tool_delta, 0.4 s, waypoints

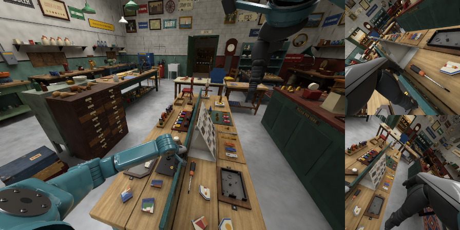R 209 75 313, 0 100 0, 55 0 84, 96, tips 15 -12 123, 21 106 124, 4 106 125. L 40 518 442, -1 100 0, -52 0 -86, 84, tips 15 3 124, 21 -96 125, 4 -96 126. Base. Camera 663, 0 47 88, 100 0 0

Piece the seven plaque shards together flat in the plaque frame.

R500500500 L619492556500500511499t500500500i500500500m500500500
